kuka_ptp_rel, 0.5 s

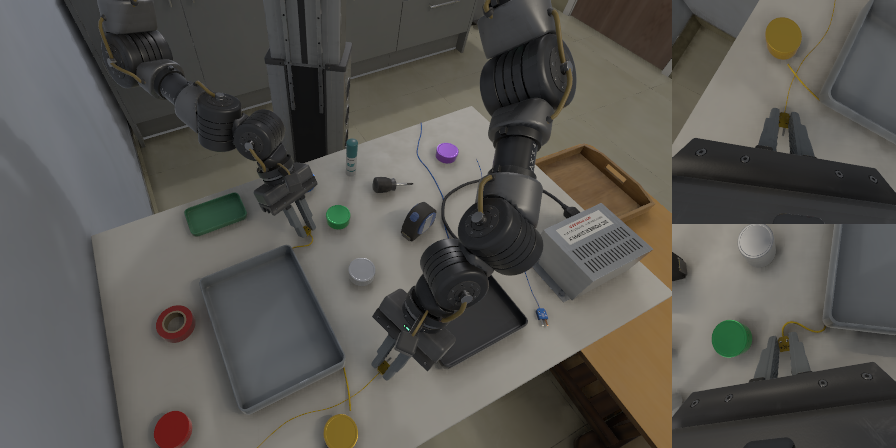R joints 17 5 -63 86 -22 -57 -147, 384 96 21, 29 41 -87, 82 -57 0, 15. L joints 38 28 -44 53 -45 -20 -142, 634 283 30, 39 -31 -87, -62 -79 0, 15. Torso joints 915. Base. Camera 834 236 681, -58 -10 -81, -17 99 0

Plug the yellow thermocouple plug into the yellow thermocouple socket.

R: PTP_REL {A1 -1.51, A2 1.52, A3 5.77, A4 6.95, A5 -6.35, A6 1.96, A7 3.26}
R: GRIP(0.0)
L: PTP_REL {A1 0.07, A2 -0.07, A3 10.54, A4 -3.02, A5 -12.40, A6 6.67, A7 19.01}
L: GRIP(0.3)
